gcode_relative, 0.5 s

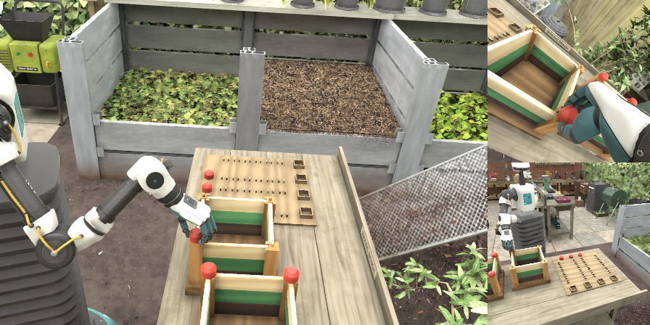R 492 -371 212, 1 0 -100, 94 -34 1, 28, tips 17 26 124, 21 68 125, 3 70 125, -12 63 122, -27 65 109. Base. Camera 265 -1296 1045, 30 79 -53, 94 -32 5

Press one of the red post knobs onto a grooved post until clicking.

G91 G1 X-0.2 Y0.2 Z-14.1 A0.0 B0.0 C0.0 S13.1
M100 (thumb) 0.5 2.6 -1.5
M100 (index) 0.1 -1.5 -0.5
M100 (middle) 0.0 -1.5 -1.0
